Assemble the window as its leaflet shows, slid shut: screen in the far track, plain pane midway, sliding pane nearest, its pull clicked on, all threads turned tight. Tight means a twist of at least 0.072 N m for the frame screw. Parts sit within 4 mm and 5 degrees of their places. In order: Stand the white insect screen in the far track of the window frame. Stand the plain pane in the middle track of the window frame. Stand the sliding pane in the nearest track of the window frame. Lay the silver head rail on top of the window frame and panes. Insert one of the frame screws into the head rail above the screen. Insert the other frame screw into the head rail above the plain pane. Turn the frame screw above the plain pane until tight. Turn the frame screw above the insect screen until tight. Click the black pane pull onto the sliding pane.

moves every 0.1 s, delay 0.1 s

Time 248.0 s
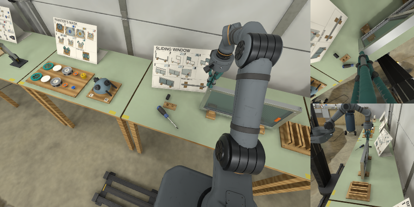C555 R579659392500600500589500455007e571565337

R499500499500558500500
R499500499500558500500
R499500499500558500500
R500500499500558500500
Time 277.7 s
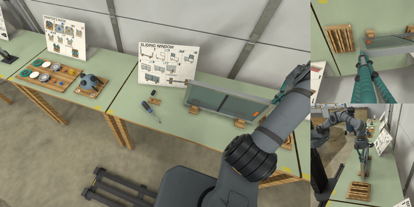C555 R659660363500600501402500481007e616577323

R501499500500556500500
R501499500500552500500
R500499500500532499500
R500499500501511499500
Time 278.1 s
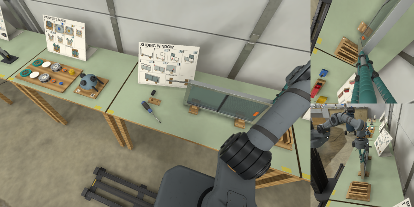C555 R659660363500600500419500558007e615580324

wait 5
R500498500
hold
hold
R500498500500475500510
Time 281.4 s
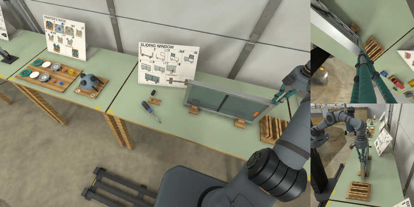C555 R659659363500600500531500595013e622576317

R500500500501535500500
R500500500501555500500
R500500500500559500500
R500500500500558500500
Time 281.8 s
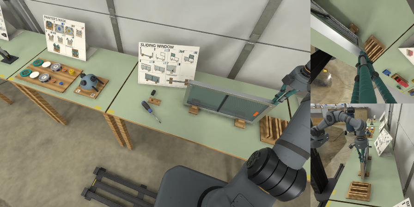C555 R659659363500600501556499583008e622575317

R500500500501558500500
R500500500501558500500
R500500500501558501500
R500500500501558501500
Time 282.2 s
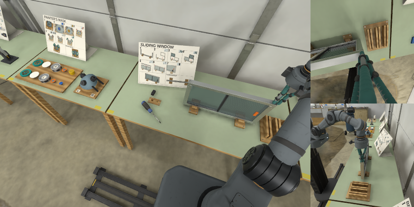C555 R659659363500600500600500497007e620575319

R500500500501558500500
R500500500500558500500e500500500
R500500500501558500500
R500500500501558500500
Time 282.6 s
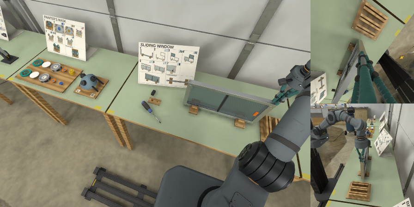C555 R659660363500600500568499427007e620575320

R500500500501558500500
R500500500501558500500
R500500500501558500500
R500500500500557500500
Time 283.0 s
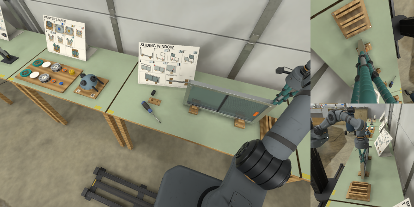C555 R659660363500600500475500403007e618575321

R500500500500557500500
R500500500501558500500
R500500500501558500500
R500500500501558500500
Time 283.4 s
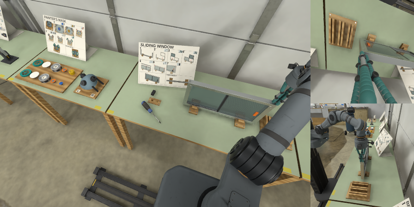C555 R659660363500600500415500448007e617576322

R500500500500558500500
R500500500500558500500
R500500500500554500500
R500499500500533500500
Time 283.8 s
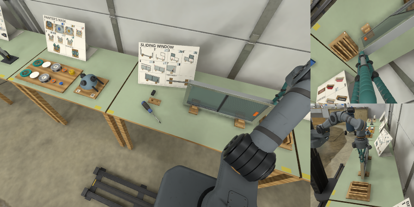C555 R659660363500600500406500534007e616578323

R500499500500511500500
hold
hold
R500499500500475500510
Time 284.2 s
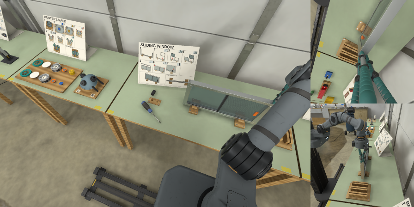C555 R659660363500600500420500560007e615579324

R500499500500451500506
R500499500500443500500
R500500499500442500500
R500500500500442500500
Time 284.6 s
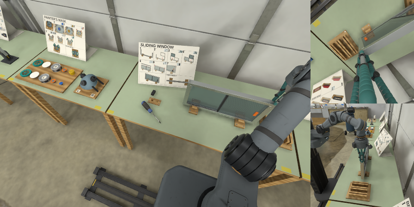C555 R659659363500600500400500505014e616577323

R500500500499442500500
R500501500499442500500
R500500500500442500500
R500500500500442500500
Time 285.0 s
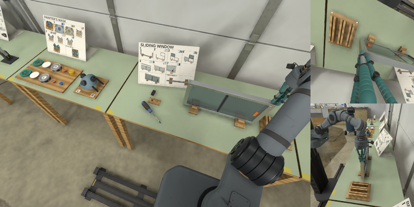C555 R659660363500600500433500425014e618575322

R500500500499442500500
R500500500499442500500
R500500500500442500500
R500500500500442501500
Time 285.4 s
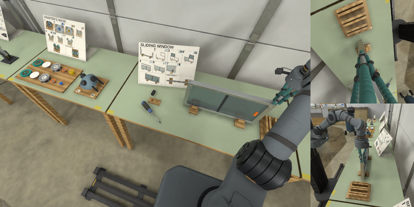C555 R659660363501600500516500401014e619575320

R500500499499443500500
R500500500499443500500
R500500501499442500500
R500500500499442500500
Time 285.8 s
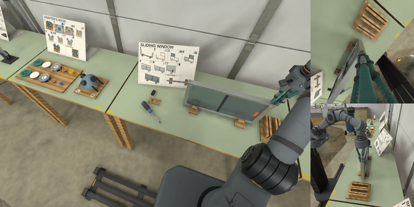C555 R659659363500600500587500450014e620574319

R500500500500442500500
R500500500500442500500
R500500499499442500500
R500500500499442500500
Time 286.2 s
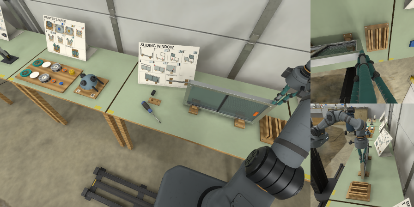C555 R659660363500600500589499547014e622575318

R500500500499442500500
R500500500499442500500
R500500500500450500486
R500500500500492500500
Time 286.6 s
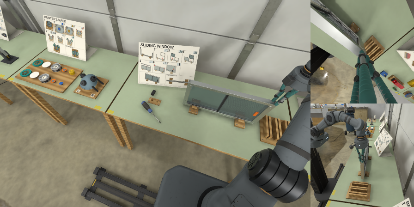C555 R659659363500600500530500595014e623576317

R500501500500536500500
R500500500500555500500
R500500500501558500500
R500500500501558500500
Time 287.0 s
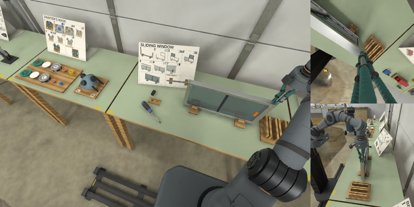C555 R659660363500600500557500582008e622576318

R500500500501558501500
R500500500501558501500
R500500500500558500500
R500500500500558500500
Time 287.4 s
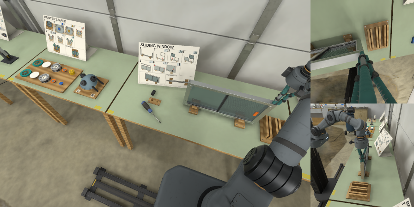C555 R659660363500600500600500507007e621575318

R500500500501558500500
R500500500501558500500
R500500500501558500500
R500500500501557500500
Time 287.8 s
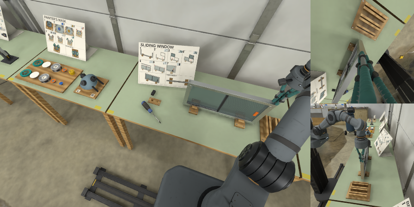C555 R659660363500600500568500427007e620575320

R500500500501558500500
R500500500501558500500
R500500500501558500500
R500500500501558500500
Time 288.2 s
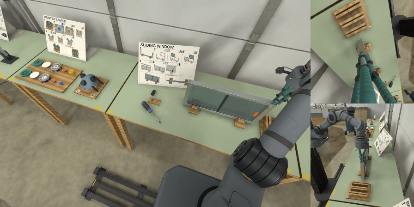C555 R659660363500600500486500401007e618575321

R500500500501558500500
R500500500500558500500
R500500500500558500500e499502501
R500500500501557500500
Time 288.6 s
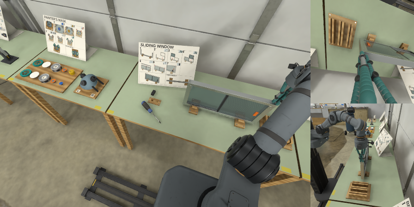C555 R659660363500600500414500448007e617577323

R500500500501557500500
R500500500500558500500
R500500500500554500500
R500500500500533500500
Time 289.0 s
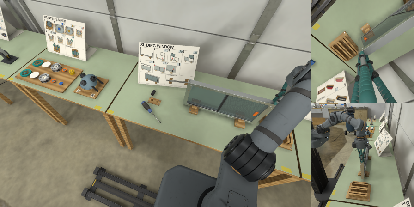C555 R659660363500600500410500543007e615578323

R500500500500511500500
hold
hold
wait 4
R500500500500476500510
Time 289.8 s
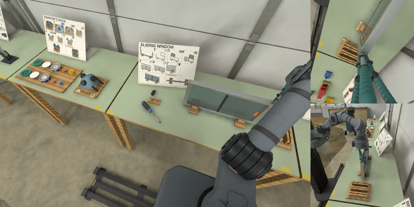C555 R659660363500600500420500560007e615579324

R500500500500451500506
R500500500499442500500
R500500499499442500500
R500500500500442500500
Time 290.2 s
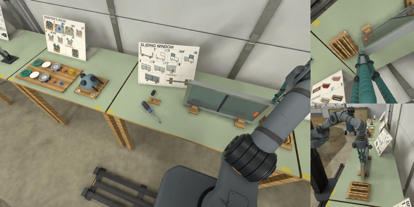C555 R659660363500600500400500505014e616577323

R500500500500442500500
R500500500500442500500
R500500500500442500500
R500500500500442500500
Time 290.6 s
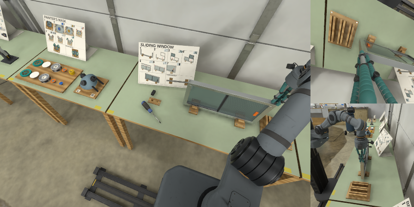C555 R659660363500600500434500425014e618575322

R500500500499443500500
R501500500499443500500
R500500500500442500500
R500500500500442500500
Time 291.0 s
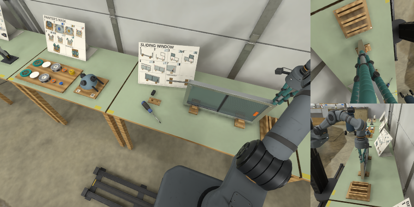C555 R659660363500600500516500401014e619575320

R500500500499442500500
R500500500499442500500
R500500500499442500500
R500500500499442500500
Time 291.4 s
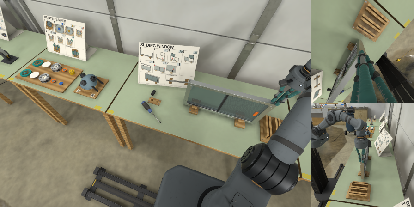C555 R659660363501600500587499451014e621574319

R500500500499443501500
R500500500500443501500
R500500500500442500500
R500500500499442500500
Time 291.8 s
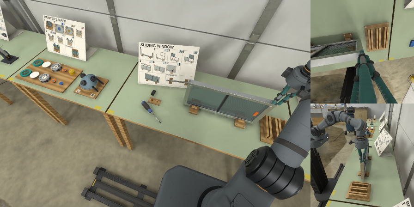C555 R659660363500600500593500536014e622575318

R500500500499442500500
R500501500500442500500
R500501500500450500486
R500500500500491500500
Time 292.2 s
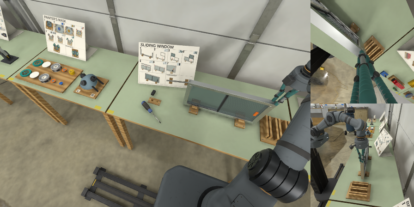C555 R659660363500600500531500595014e623576317

R500500500500536500500
R500500500500555500500
R500500500500558500500
R500500500501558500500
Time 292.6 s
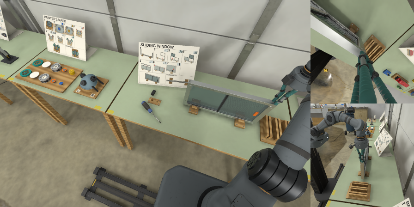C555 R659660363500600500557500582008e622576318

R500500500501558500500
R500500500501558500500
R500500500500558500500
R500500500501558501500
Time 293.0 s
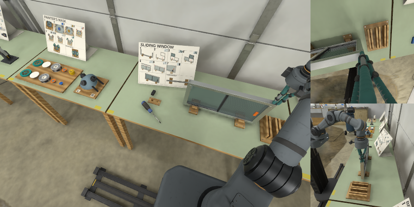C555 R659660363500600500600500508008e621575319

R500500500501558500500
R500500500501558500500
R500500500500558500500
R500500500500558500500
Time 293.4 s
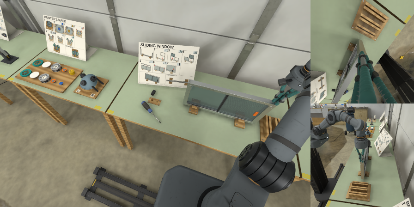C555 R659660363500600500568500427007e620575320

R500500500501558500500
R500500500501558500500
R500500500501557500500e499500500
R500499500500557500500
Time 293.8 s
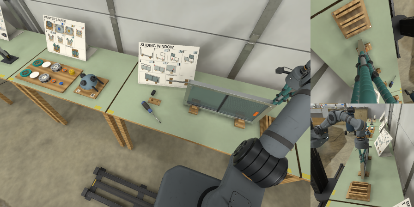C555 R659660363500600500486500401007e618575321

R500499500501558500500
R500499500501558500500
R500499500500558500500
R500499500500558500500
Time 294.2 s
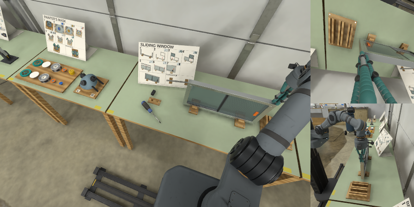C555 R659660363500600500415500448007e617576322

R500499500501558499500
R500499500500558499500
R500499500500554500500
R500499500500533500500
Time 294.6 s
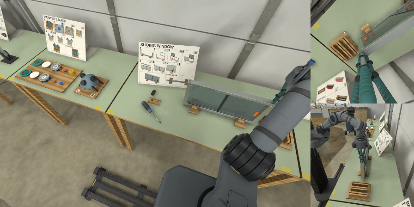C555 R659660363500600500406500534007e616578323

R500499500500511500500
hold
hold
hold
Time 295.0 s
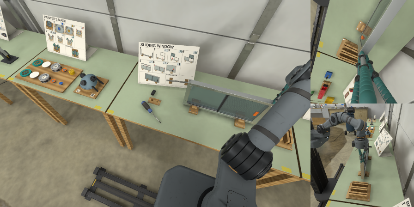C555 R659660363500600500420500560007e615579324

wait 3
R500498499
hold
hold
R500498500500475500510
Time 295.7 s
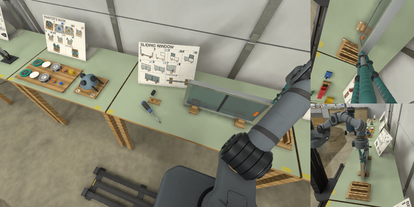C555 R658660363500600500420500560007e615579324

R500498500500451500506
R500499499500443500500
R500501499499442500500
R500500500499442500500
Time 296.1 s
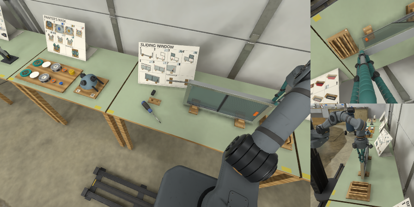C555 R659659363500600500400500494014e616577323

R500500501500442500500
R500500500500442500500
R500500499500442500500
R500500500500442500500
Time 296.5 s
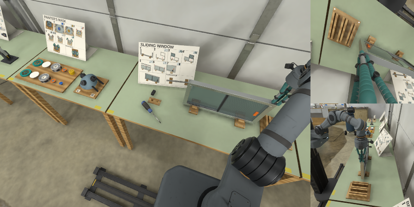C555 R659659363500600500442500418014e618575322

R500500500499442500500
R500500501499442500500
R500500500500443500500
R500500500500443501500
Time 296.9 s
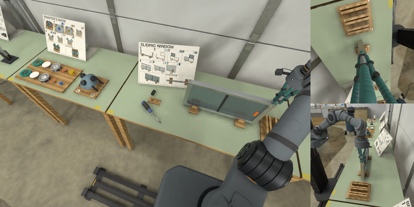C555 R659659363501600500527500404014e619575320

R500500500499442500500
R500501500499442500500
R499500500499442500500
R500500500499442500500
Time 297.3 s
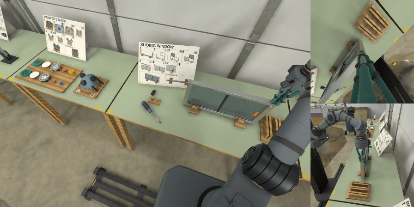C555 R659659363500600500592500460014e621575319

R500500500500442500500
R500500500500442500500
R500500499499442500500
R500500500499442500500
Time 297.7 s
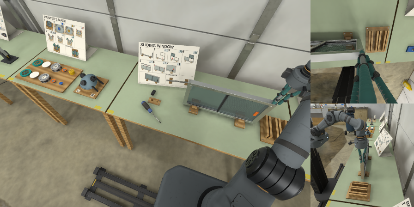C555 R659659363500600500588499547014e622575318

R500500500499442500500
R500500500499442500500
R500500500500451500486
R499500500500492500500
